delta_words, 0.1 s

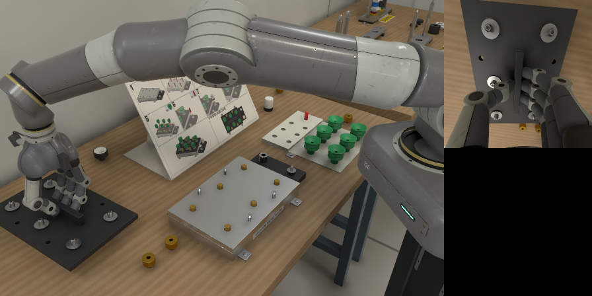R -354 623 699, -1 100 0, 54 0 84, 7, tips 0 -17 174, 30 14 177, 0 14 177, -30 14 177. Base. Camera 1510, 0 56 83, 100 0 0

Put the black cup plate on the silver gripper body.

R right 39 up 38 away 9 tipaway 1 ccw 8 close 7t500535480i500480491m500478490r500480491 B500500500
